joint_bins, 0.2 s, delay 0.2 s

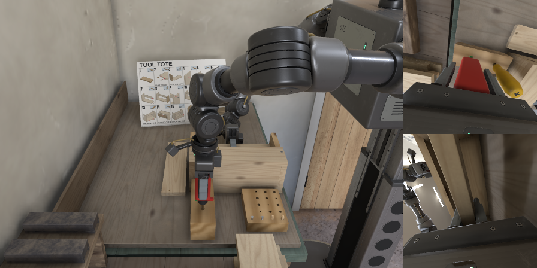R joints 46 43 -103 88 10 39 -45, 421 -93 88, 4 99 -9, -1 -9 -100, 20. L joints 101 19 -126 94 -57 7 -17, 548 182 173, 2 0 -100, -3 -100 0, 64. Torso joints 839. Base. Camera 585 860 741, -4 -86 -51, -100 4 1

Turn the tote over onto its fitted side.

141 135 128 143 117 117 133 0 142 131 134 134 119 139 130 148 128 128 128 128
